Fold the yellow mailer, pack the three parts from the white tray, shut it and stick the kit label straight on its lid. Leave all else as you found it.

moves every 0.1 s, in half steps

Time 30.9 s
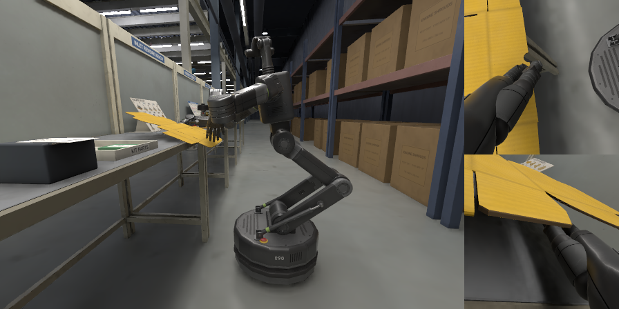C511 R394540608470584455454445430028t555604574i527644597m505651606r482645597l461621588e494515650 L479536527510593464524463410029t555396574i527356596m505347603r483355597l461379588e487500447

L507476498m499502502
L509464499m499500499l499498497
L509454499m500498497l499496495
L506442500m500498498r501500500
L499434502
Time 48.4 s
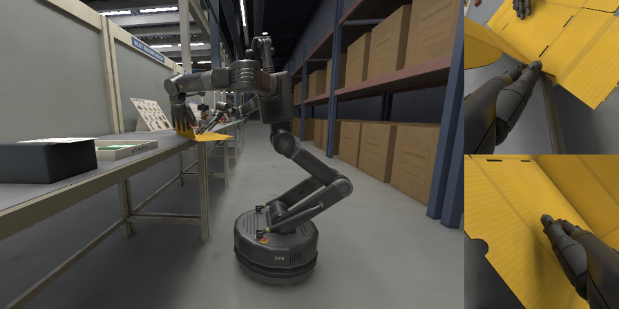C511 R463540590496600497430495429029t556604574i527643597m504653602r483645597l460624584e516502679 L442526487501600493512493401029t555396574i527356596m505347602r482355597l460377585e507476428

L503496459i501500500
Rm497486514 L505494441i501500500
L510492434500498500500i499500501
R502512507 L521492444500492500500i499501501
R502512507508502490500m498486513 L533492458500486500500
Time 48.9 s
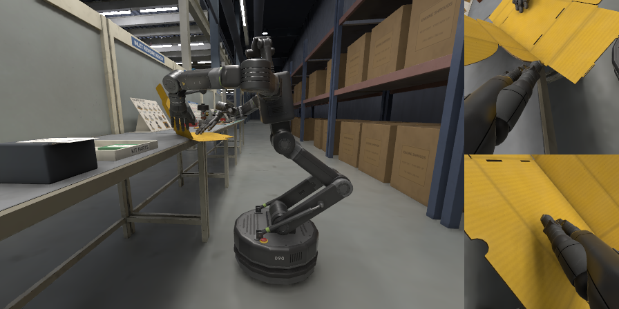C511 R463539590496600497430495429029t556604574i527643597m504653602r483645597l460624584e516502679 L446525472501600493516493402029t555396574i527357597m505347602r482355597l460377585e515476424

R500510506510502489500m498487513 L549492485498476499500
R500510506511502487500 L561490506498468499500i500501500
R502508507511504487500m498487512 L568490517499464497500i500501500
R502508507511504487500m498488512 L568492518499464497500i500501500
R501508504511502487500 L568492517499464497500i500496495
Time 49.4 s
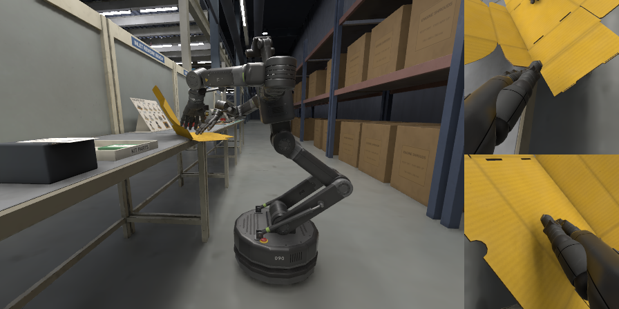C511 R463538590499600500429499429029t556604574i527643597m505654602r483645597l460624584e514501678 L462523474504600493543492410026t555396574i526362604m505347602r482355597l460377585e534475420

R500508506m497487512 L568492517498462499500
R500508506509502486500m497486513 L568490517498462499500
R500508506511502487500m498486512 L565492520499464497500e571504503
R500506506511502487500m498487512 L558492528497468497500
R500506506511502485500 L547494541495476496500
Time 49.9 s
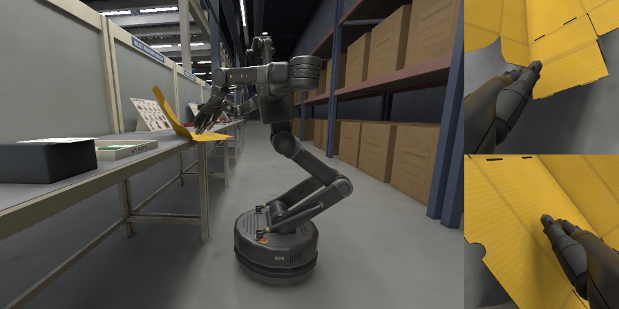C511 R463537590502600503429504429029t556604574i527643597m504653602r483645597l460624584e511500677 L479521479507599492569489428027t555396574i526360601m505347602r482355597l460377585e553475420

R500500506515502482500 L527496570492488491500
R500496506518502479500 L504500594491500489500
R499496504518502479500 L485502609490506486500
R498498506516502482500 L480506611489504488500
R500502506514502484500 L476508610489498490500e320498547
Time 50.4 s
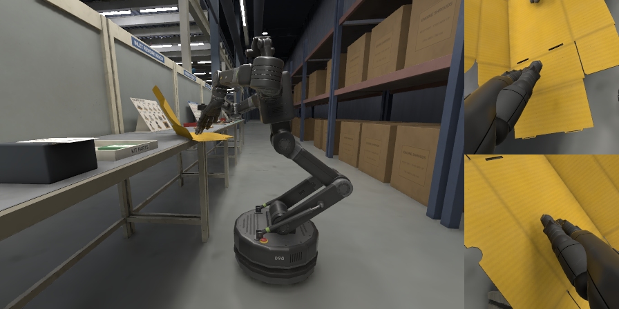C511 R463534590511599511430516430029t556604574i527643597m505653603r483645597l460624584e505497673 L479521500516597484568478430027t555396574i526360601m505347602r482355597l460377585e524475422

R502504507513502485500m497488511 L469510606489494490500e330492567
R503504505511502487500 L462510606489494490500
R503504505510502489500 L464512600491494490500
Rm497489511 L478506564494496494500
Rm497489510 L493502527
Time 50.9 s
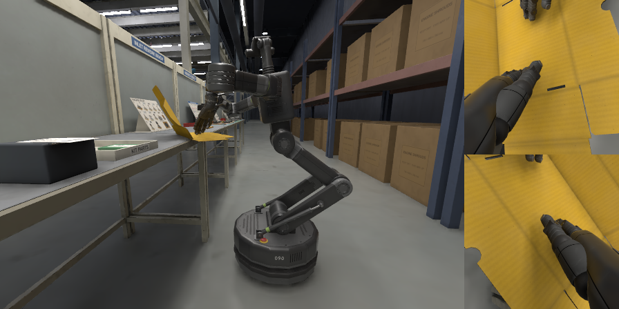C511 R463532590514598515431521431029t556604574i527643597m505652603r483645597l460624584e502496671 L471524524525594476569465436027t555396574i526360601m505347602r482355597l460377585e488474441

Rm496489510
Rm496489510
hold
hold
R504508508507502492500 L481506494
